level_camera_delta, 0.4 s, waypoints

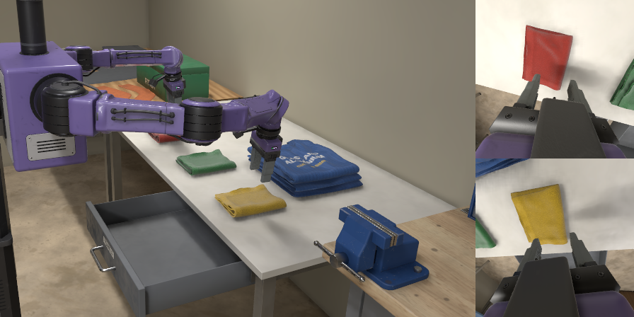R 94 608 1429, -9 98 15, 44 18 -88, 59. L -219 602 2027, 4 97 22, 48 17 -86, 57. Base. Camera 1546, 2 37 93, 100 -5 0

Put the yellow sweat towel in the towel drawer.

R501543501501500500500 L500536500500500500500 B500500500
